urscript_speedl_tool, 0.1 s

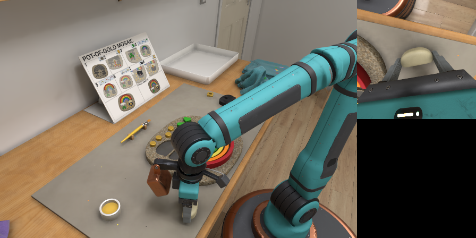R 42 613 466, 1 100 0, -12 0 -99, 79. Camera 645, 1 57 82, 100 -2 0

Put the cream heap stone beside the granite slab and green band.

speedl(in_tool([-0.004, 0.001, -0.067, 0.00, 0.00, 0.00]), a=5)
rq_move(96)
